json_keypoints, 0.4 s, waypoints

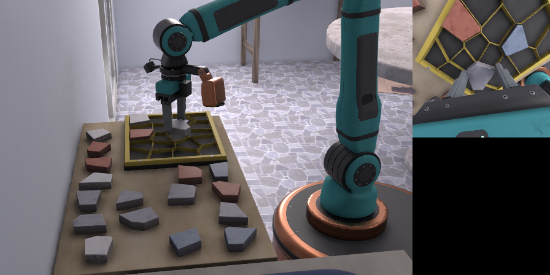R 608 185 876, 0 0 -100, -45 -89 0, 63. Camera 548 1505 1423, -2 -91 -41, -100 2 -1
{"arm": {"points": [607.7, 184.7, 996.1, 626.7, 221.8, 876.1, 589.5, 147.3, 876.1]}}

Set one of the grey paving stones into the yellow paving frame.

{"arm": {"points": [585.5, 202.0, 984.8, 598.7, 238.9, 864.8, 572.6, 164.6, 864.9]}}
